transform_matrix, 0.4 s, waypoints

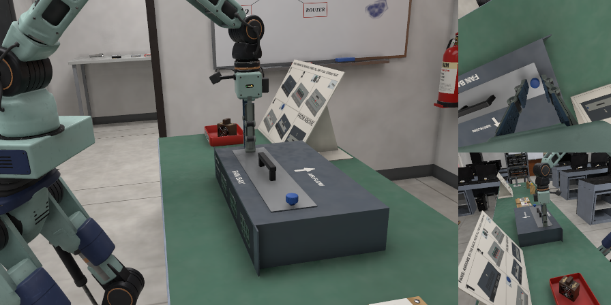R 534 159 28, 0 -1 -100, -22 98 -1, 34. Camera 657 -832 332, -17 93 -32, 99 16 -4
matrix: -0.976 -0.218 0.002 0.534 -0.218 0.976 -0.005 0.159 -0.001 -0.005 -1.000 0.028; gripper: 0.034

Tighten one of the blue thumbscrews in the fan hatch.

matrix: -0.458 -0.889 0.001 0.534 -0.889 0.458 -0.012 0.160 0.010 -0.006 -1.000 0.027
